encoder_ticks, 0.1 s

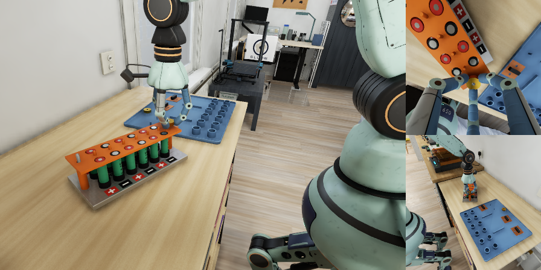R joints -6 12 110 -1 47 91, 417 44 97, -1 0 -100, 10 -100 0, 22, tips 0 -18 146, 17 9 146, -17 9 146. Torso joints 201. Base. Camera 168 508 353, 28 -83 -49, -93 -35 6
1981,2189,3303,2033,2587,3084,22,0,-18,146,17,9,146,-17,9,146,201,0,0,2048

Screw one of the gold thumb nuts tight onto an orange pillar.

1982,2187,3304,2032,2587,3378,7,0,-5,140,1,1,137,-1,-1,137,201,0,0,2048
